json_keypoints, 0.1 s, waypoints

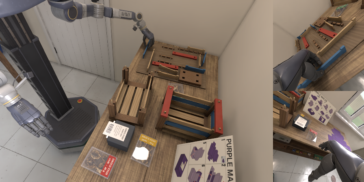R 357 -234 194, 0 0 -100, 100 0 0, 96, tips 15 -12 123, 21 106 124, 4 106 125, -13 107 122, -28 104 102. L 331 715 55, 1 0 -100, -99 -17 -1, 19, tips 15 -30 125, 21 -64 125, 4 -63 126, -12 -64 121, -27 -66 110. Base. Camera 841 -274 826, -31 54 -78, 82 57 6
{"right": {"points": [357.4, -234.1, 313.6, 299.1, -234.0, 193.7, 415.1, -234.2, 193.4], "thumb": [14.9, -12.0, 123.1], "index": [21.1, 105.6, 124.2], "middle": [3.9, 106.3, 125.3], "ring": [-12.5, 106.7, 121.6], "little": [-28.2, 104.4, 102.2]}, "left": {"points": [330.2, 715.3, 174.6, 311.9, 711.5, 54.5, 350.1, 717.9, 54.7], "thumb": [15.3, -29.7, 124.9], "index": [21.4, -63.6, 125.5], "middle": [3.6, -63.3, 125.6], "ring": [-12.3, -64.0, 121.4], "little": [-27.1, -65.7, 109.5]}, "base": [0.0, 0.0, 0.000]}

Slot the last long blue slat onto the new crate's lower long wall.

{"right": {"points": [357.1, -234.2, 313.6, 299.0, -234.0, 193.7, 415.0, -234.3, 193.5]}, "left": {"points": [331.3, 715.0, 161.3, 312.1, 711.3, 41.4, 350.2, 717.7, 41.3], "thumb": [14.5, -30.6, 124.9], "index": [21.4, -62.7, 125.5], "middle": [3.7, -62.4, 125.6], "ring": [-12.2, -64.1, 121.3], "little": [-28.0, -64.8, 109.5]}, "base": [0.5, -0.8, 0.001]}
